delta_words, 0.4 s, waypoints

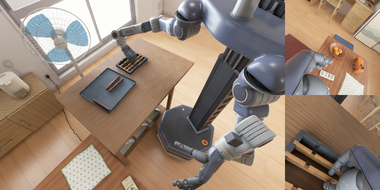R -122 788 879, 0 100 0, 74 -1 -67, 6, tips 15 32 124, 16 61 125, 7 45 72, -10 41 64, -21 39 58. L 88 509 77, -82 50 26, 12 -30 95, 96, tips 15 12 123, 21 -106 124, 4 -106 125, -13 -107 122, -28 -104 102. Base. Camera 815, -4 82 57, 100 5 0

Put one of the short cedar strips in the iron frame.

R left 10 up 50 near 10 tipaway 2 cw 3 tipleft 5 open 1t500499500i500500500m500499502r500499501l500500500 L right 1 tipaway 0 B500500500
